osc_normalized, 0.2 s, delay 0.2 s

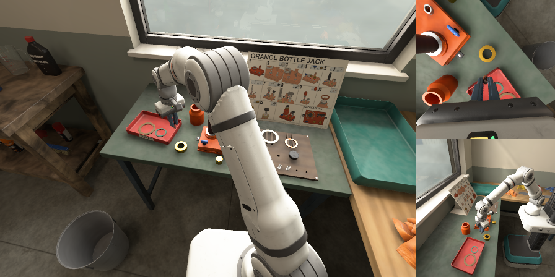R 576 353 115, 0 -1 -100, -68 73 -1, 10. Base. Camera 1 156 684, 65 5 -75, 8 -100 0

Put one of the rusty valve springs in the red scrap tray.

[0.052, 0.270, -0.118, 0.004, 0.003, -0.436, 1.00, 0.000, 0.000, 0.000]
